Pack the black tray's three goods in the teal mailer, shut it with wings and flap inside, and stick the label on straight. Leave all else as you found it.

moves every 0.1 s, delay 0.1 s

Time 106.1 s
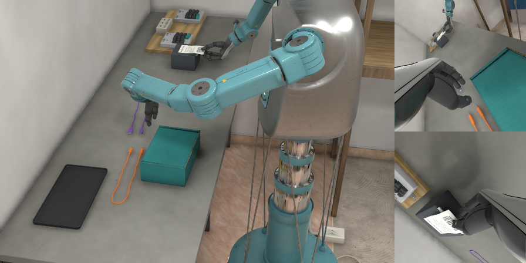C533 R509781850400500499500600500000t515541623i521550625m505551624e583693820 L462768680500600500480500402030t515476624i521431625m504431625e507710613

R502477490
R494485480500499499500
R488492468499500497500
R485495460499500497500
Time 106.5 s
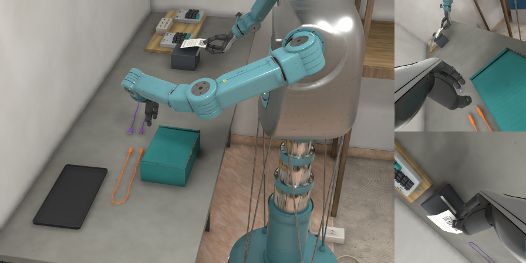C533 R509772843400502499502600500000t515541623i521550625m505551624e589685820 L462768680500600500480500402030t515476624i521431625m504431625e507710613

R485496458500500497500
R485497461500500496500
R487498465499499497500
R488498468499499497500
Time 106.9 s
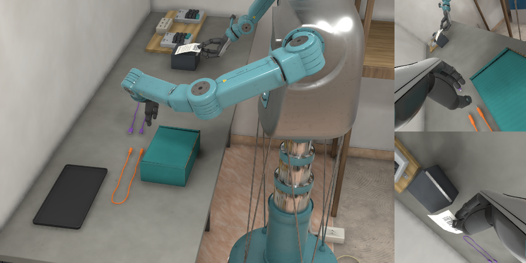C533 R504771828400506500506600499000t515541623i521550625m505552624e590684820 L462768680500600500480500402030t515476624i521431625m504431625e507710613

R489498469499500497500
R489498467499500497500
R488498466500500497500
R486498463500500497500
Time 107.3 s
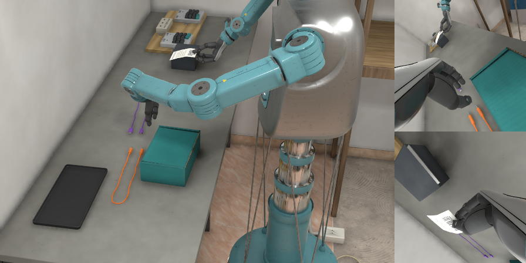C533 R499770814401510499510599497000t515541623i521550625m505552624e588685820 L462768680500600500480500402030t515476624i521431625m504431625e507710613

R486499458499500496500
R486499455499499496500
R486499454499500496500
R486500454499500496500e473514496
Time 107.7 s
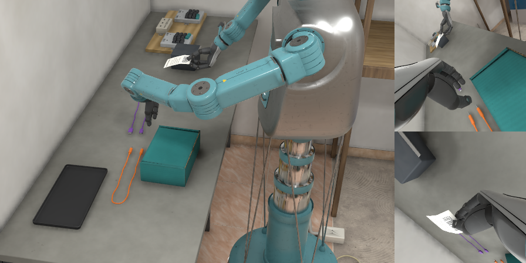C533 R492770794401516499516599497000t515541623i521550625m505552624e580691820 L462768680500600500480500402030t515476624i521431625m504431625e507710613

R487501453499500496500e468514494
R488501453500500496500
R490502453499500496500
R491503453499500496500t504524488m499492495
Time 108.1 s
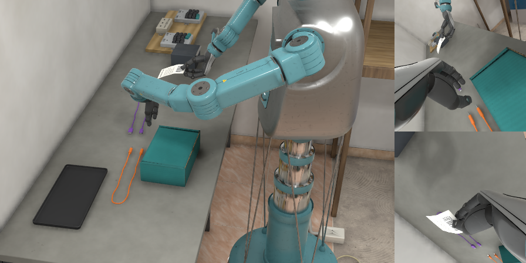C533 R487770773403523499523597496000t515541623i521550625m505552624e566698816 L462768680500600500480500402030t515476624i521431625m504431625e507710613

R492504453499500496500
R494503452499500496500
R495500452499500496500t504524489m501493497
R496496452499500496500
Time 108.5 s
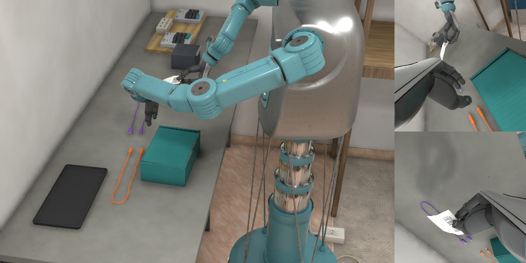C533 R484772756404528498528596494000t515541623i521550625m503551623e554704810 L462768680500600500480500402030t515476624i521431625m504431625e507710613

R497494452499500496500
R499492452499500496500
R499490453499500497500e467507468
R500488454499500496500e469505466
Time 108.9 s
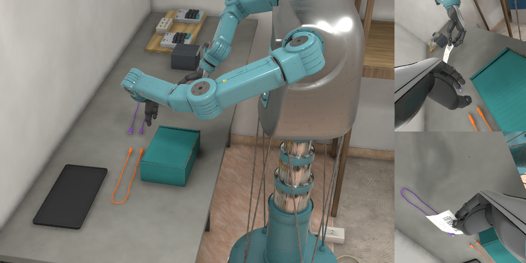C533 R483769732406534498534594493000t515541623i521550625m504551624e537711795 L462768680500600500480500402030t515476624i521431625m504431625e507710613

R500486454499500496500e471504464
R500485454499500496500m500492495
R500484454499500496500
R501485457499500496500
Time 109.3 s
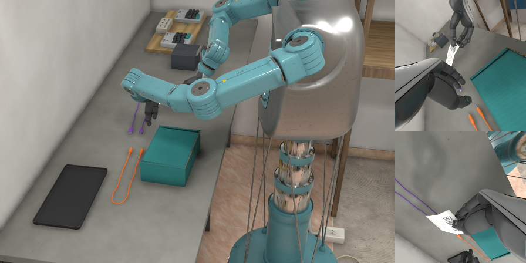C533 R483764715408538497538592492000t515541623i521550625m504551624e527712783 L462768680500600500480500402030t515476624i521431625m504431625e507710613

R501485462499500497500
R501489474500500498500
R501495489
hold
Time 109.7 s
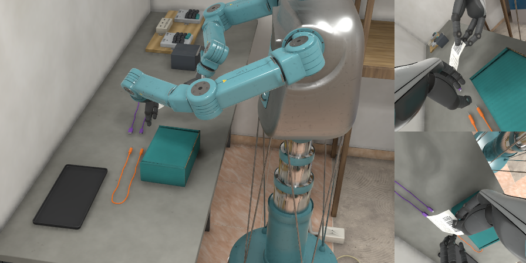C533 R484758699410543497543590491000t515541623i521550625m503551623e520712769 L462768680500600500480500402030t515476624i521431625m504431625e507710613

hold
hold
B499505500
B498517499
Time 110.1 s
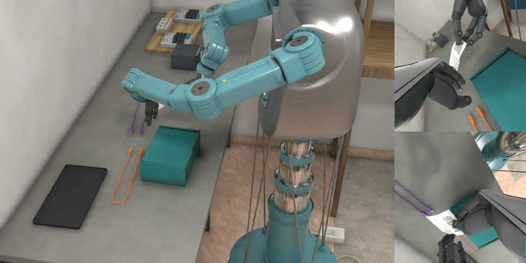C533 R484758698410543497543590491000t515541623i521550625m503551623e520712768 L462768680500600500480500402030t515476624i521431625m504431625e507710613

R500500498 B496531499
B494544499
B493552498
B492555498
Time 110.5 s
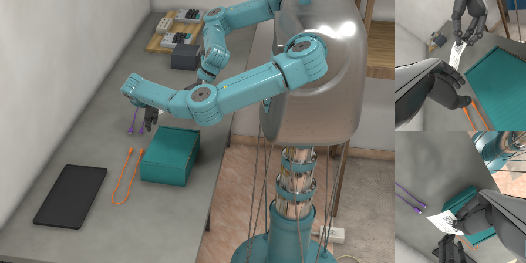C533 R485758686410543497543590491000t515541623i521550625m503551623e521712756 L462768668500600500479500402030t515476624i521431625m504431625e508710601

B493551498
B494543499
B496531499
B498515499
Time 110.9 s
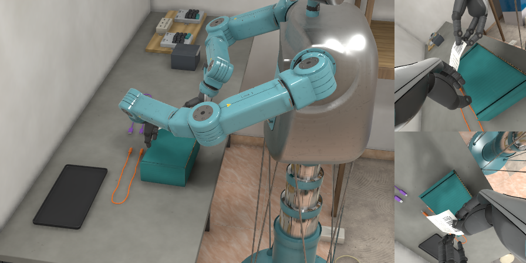C533 R486758663410543498543590491000t515541623i521550625m503551623e523712733 L464768645500600500479500402030t515476624i521431625m504431625e509710578

hold
hold
hold
Rt503524489i498482491
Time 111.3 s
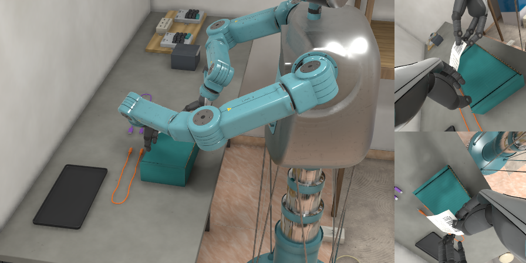C533 R487758661410543498543590491000t515541623i521550625m503551623e523712730 L464768643500600500479500402030t515476624i521431625m504431625e509710575

hold
hold
hold
hold
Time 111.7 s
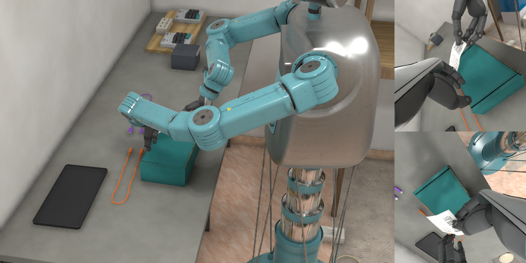C533 R487758661410543498543590491000t515541623i521550625m503551623e523712730 L464768643500600500479500402030t515476624i521431625m504431625e509710575

R500501499
R501509500
R503518500500501500500 L501500502
R504523500499501500500 L503503512
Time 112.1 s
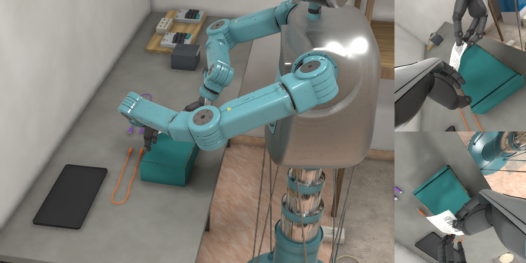C533 R487761660410543498543590491000t515541623i521550625m503551623e524714729 L464768642500600500479500402030t515476624i521431625m504431625e509710575

R504524499499501500500 L506506523
R505523500 L509508531
R506519499 L510509535
R506517499 L510510534
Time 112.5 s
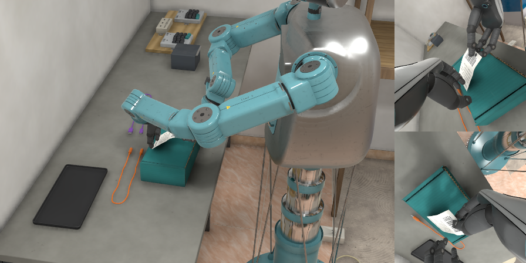C533 R488769660410543499543590490000t515541623i521550625m503551623e526718729 L466770651500600500479500402030t515476624i521431625m504431625e509711580

R505515499 L508512530
R504511499 L505516520
R502507499 L502518509
L501515501
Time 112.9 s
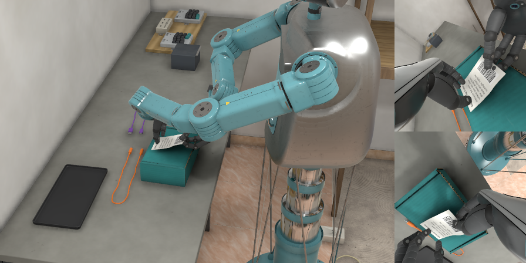C533 R491776660410543499543590490000t515541623i521550625m503551623e527721728 L470776663501600500479500402030t515476624i521431625m504431625e510713591

Rt502523490 L500509500
L499505500
L500505500
hold
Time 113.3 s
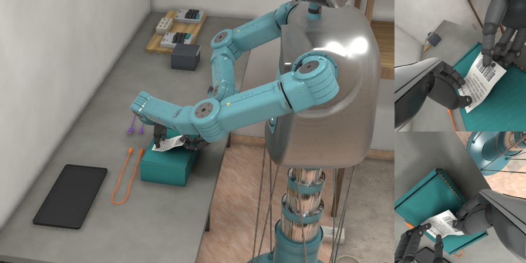C533 R491777660410543499543590490000t515540623i521549625m503551623e528721728 L470780664500600500479500402030t516476624i521431625m504431625e511715594

Lt499499500
hold
L500505499m500499500
hold
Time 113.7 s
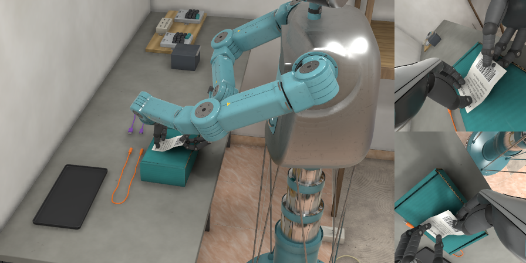C533 R491777660410543499543590490000t515540623i521549625m503551623e528721728 L470780664500600500479500402030t516476624i521431625m504431625e511715594

Rt502518493i499486493m501494497
Rt501506498i500495498m500498499 Lt498499500
Rt500499500i501500500m500501500
Rt501499500i502501500
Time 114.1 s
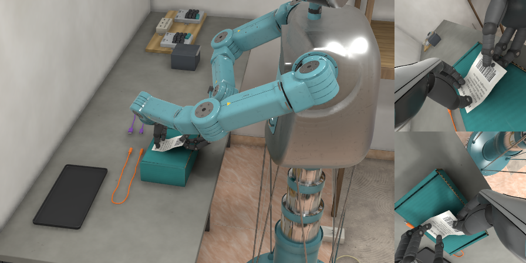C533 R491777660410543499543590490000t514540624i518550625m503551624e528721728 L470780664500600500479500402030t516476625i521431625m504431625e511715594

Rt500498500i501502500m500502500 Lt498498499
Rt500498500i500503500m500502500 Li499499500
Rt500494500i500508500m500506500
Rt500493500i500513500m500509501 Lt498499500
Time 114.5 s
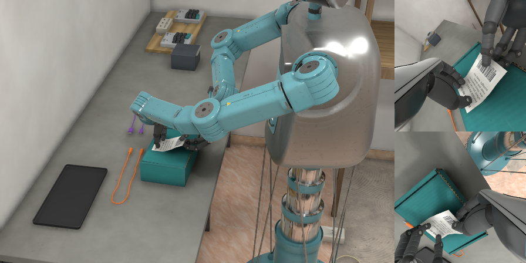C533 R491776659410543499543590490000t515538624i521552625m503553624e528721728 L470780664500600500479500402030t515476624i521431625m504431625e511715594

Ri500514499m500509501
Ri500511499m501507501 Lt500498500i500501500
Ri500502500m501507501 Lt501494499i500503499m500502499
Ri500497501m501507501 Lt501495499
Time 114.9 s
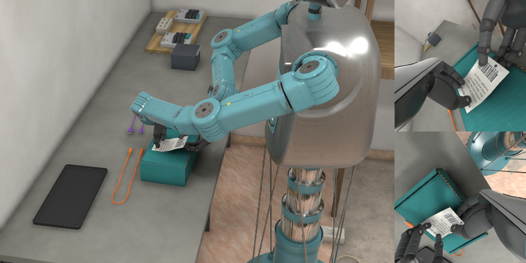C533 R491776659410543499543590489017t515531624i521566624m504560624e528721728 L470780664500600500479500402029t515475624i521431625m504431625e511715594

R500502501m501507502 Li500503500m500502500
Rm501507502
Rm500508502 Lt500497500
R501502501t500500501
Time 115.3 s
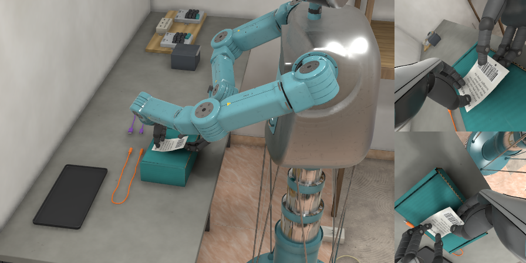C533 R491776659410543499543590489017t515531624i521564625m505562624e528721728 L470780664500600500479500402023t515472623i521435624m504433625e511715594

R502502501 L501504499500500500500t500500501i500498500m500499500
R504502500m500507502 Lt500501500m500498500
R507502500 Lt500502501i500497501
R509502499500500500500 Lt500503501
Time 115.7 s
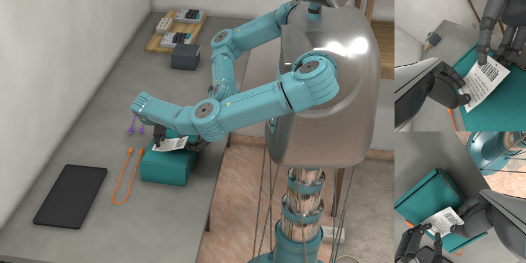C533 R491776659410543499542590489018t515530625i521563625m505564626e528721728 L470780664500600500479500402023t516471623i521434624m504432625e511715593

R513501498m499506501
R520500499m499505501
R523497504 L500504499
R520493517 Lt497502500i500498500
